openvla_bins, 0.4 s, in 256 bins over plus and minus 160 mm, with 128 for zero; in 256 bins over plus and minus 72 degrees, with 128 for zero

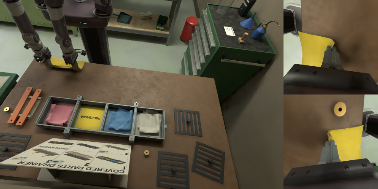R -640 -205 992, -8 52 85, 9 -84 53, 2. L -460 -189 997, -8 52 85, -9 84 -53, 3. Base. Camera 812, 8 -53 -85

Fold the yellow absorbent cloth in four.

126 151 115 128 128 128 4 125 151 116 128 128 128 1 128 128 128
